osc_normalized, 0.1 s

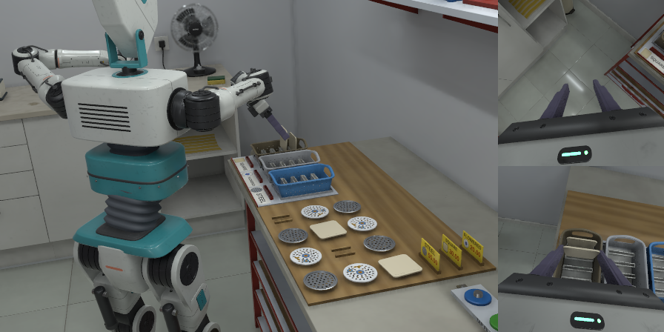R 684 -189 940, 35 -44 -83, -78 -62 0, 85. L 489 290 1040, 42 0 -91, 0 -100 0, 60. Base. Camera -1221 -1027 1665, 82 43 -38, 44 -90 -7

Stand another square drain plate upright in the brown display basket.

[0.001, 0.002, -0.043, 0.000, 0.000, 0.000, -0.12, 0.000, 0.000, 0.000, 0.000, 0.000, 0.000, 0.06, 0.000, 0.000, 0.000]
